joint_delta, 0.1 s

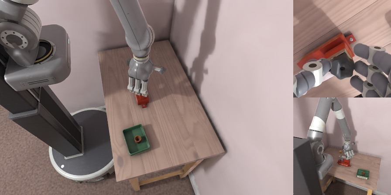R joints 3 30 -12 130 9 25 91, 446 -100 140, 0 -1 -100, -58 -82 1, 38, tips 0 -31 176, 30 26 178, 0 30 178, -30 26 178. Torso joints 866. Camera 341 -594 798, 14 54 -83, 97 -25 0

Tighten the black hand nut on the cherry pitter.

R518499516500493499459483t500507499i500497500m500497500r500497499
